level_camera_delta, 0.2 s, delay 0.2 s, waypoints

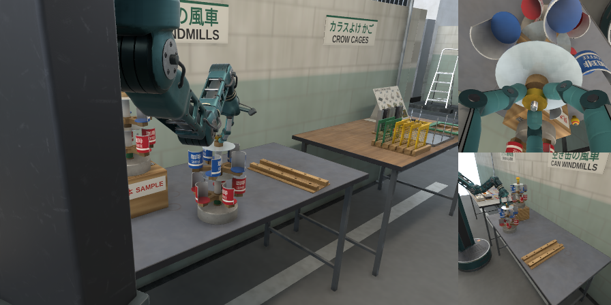R -27 329 1155, -20 97 14, -59 -1 -81, 24, tips 0 -19 152, 17 10 152, -18 11 152. Base. Camera 643, 1 32 95, 100 -2 0

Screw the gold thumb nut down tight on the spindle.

R498500500500588499485t500514493i480489489m519489489 B500500500
